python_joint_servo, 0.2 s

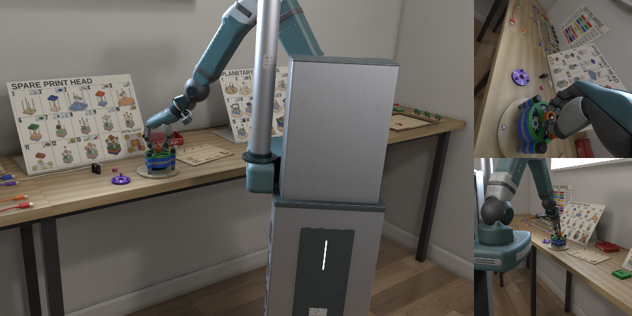R joints -70 23 126 -11 -18, 230 484 89, 21 5 -98, 10 99 7, 16, tips 16 33 123, 23 62 125, 6 64 124. Torso joints 610. Base. Camera -1191 221 558, 94 1 -33, 2 -100 4
arm.servo_j([-1.225, 0.400, 2.197, -0.195, -0.307])
arm.gripper.move(0.016)
arm.move_thumb(0.016, 0.033, 0.123)
arm.move_index(0.023, 0.062, 0.125)
arm.move_middle(0.006, 0.064, 0.124)
torso.move(0.610)
base.move(0.000, 0.000, 0.000)

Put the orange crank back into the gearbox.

arm.servo_j([-1.223, 0.409, 2.191, -0.195, -0.307])
arm.gripper.move(0.001)
arm.move_thumb(0.016, 0.047, 0.118)
arm.move_index(0.023, 0.060, 0.125)
arm.move_middle(0.006, 0.054, 0.121)
